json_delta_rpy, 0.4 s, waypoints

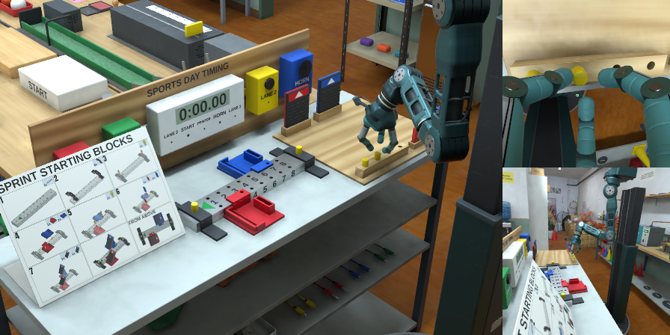R 341 -90 88, 14 -22 -97, -48 -87 13, 29, tips 0 -24 152, 20 11 152, -19 11 152. Base. Camera -809 1355 1132, 65 -54 -53, -64 -77 0

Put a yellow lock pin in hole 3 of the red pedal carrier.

{"arm": {"position": {"x": 0.4, "y": 0.2, "z": -15.0}, "rotation": {"roll": 0.1, "pitch": -0.5, "yaw": 0.8}, "grip": 0.18, "thumb": {"thumb_x": 0.0, "thumb_y": 3.0, "thumb_z": 0.1}, "index": {"index_x": -0.8, "index_y": -0.3, "index_z": 0.1}, "middle": {"middle_x": 2.1, "middle_y": -1.5, "middle_z": 0.3}}}
